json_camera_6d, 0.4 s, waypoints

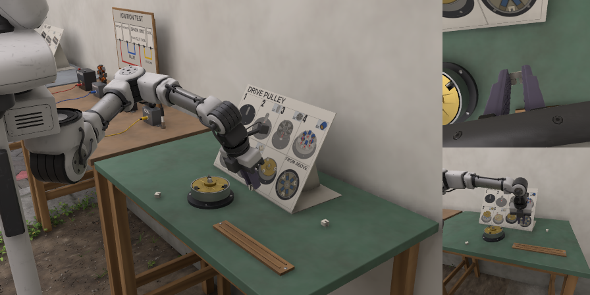R 85 93 1313, 34 74 58, 64 27 -72, 16. Base. Camera 676, -4 -93 -37
{"arm": {"position": [0.085, 0.093, 1.313], "rotation": [0.687, -0.616, 0.385, 0.641, 0.266, -0.720], "gripper": 0.016}, "base": [0.000, 0.000, 0.000]}

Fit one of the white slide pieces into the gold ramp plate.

{"arm": {"position": [-0.040, 0.074, 1.386], "rotation": [0.731, -0.592, 0.339, 0.584, 0.287, -0.759], "gripper": 0.007}, "base": [0.000, 0.000, 0.000]}
